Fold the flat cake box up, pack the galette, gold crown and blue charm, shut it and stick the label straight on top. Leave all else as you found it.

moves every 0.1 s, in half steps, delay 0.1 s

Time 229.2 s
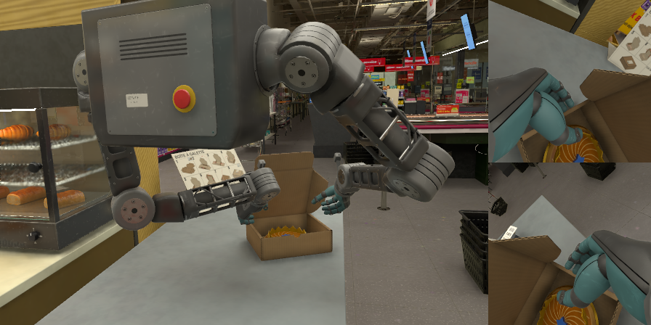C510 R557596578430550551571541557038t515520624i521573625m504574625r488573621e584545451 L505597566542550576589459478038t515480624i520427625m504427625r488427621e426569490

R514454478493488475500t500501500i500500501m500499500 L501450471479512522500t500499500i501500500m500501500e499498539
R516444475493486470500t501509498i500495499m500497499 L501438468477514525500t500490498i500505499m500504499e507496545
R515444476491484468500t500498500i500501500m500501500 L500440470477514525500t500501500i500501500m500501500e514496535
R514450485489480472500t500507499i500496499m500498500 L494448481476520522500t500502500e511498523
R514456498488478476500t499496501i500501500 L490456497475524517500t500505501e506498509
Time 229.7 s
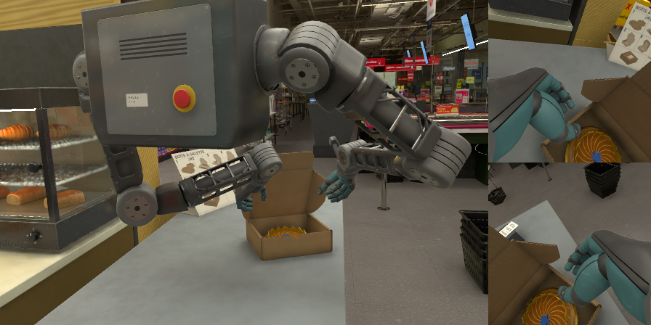C510 R562584572440571537572527564031t515526623i521571625m504572625r488572622e592536449 L504583558538572558592474472030t515475624i521429625m504429625r488428621e427569499

R510462510487476478500i500500501m500499501 L483460510476526512500
R510466517485474479500 L482464514477526511500
R508468523483474482500 L482468521477528511500e502498517
R505468526485474484500 L483472527476530509500e513498502
R499470534482474484500 L483472532477530508500e522496494
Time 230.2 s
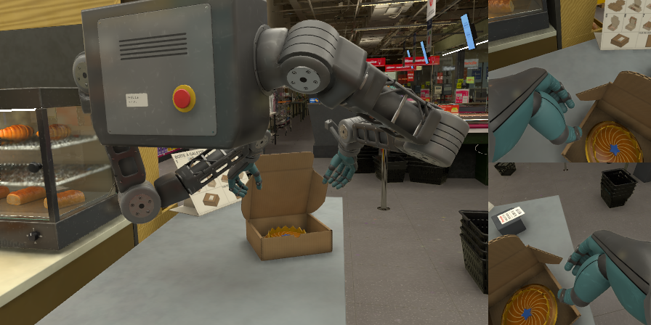C510 R564575575448584514560525576033t515523624i521571626m504571626r488572622e594528460 L500575561541586531586475455033t515478624i521429625m504429625r488428621e428568501

R496472542482474484500 L483474537477530508500e532494494
R494472548482474484500 L483476540478530509500e543492492
R496476542482476487500 L485478534481526506500e550490490
R498484523489486492500 L491488518489516504500e533492492
R500496507
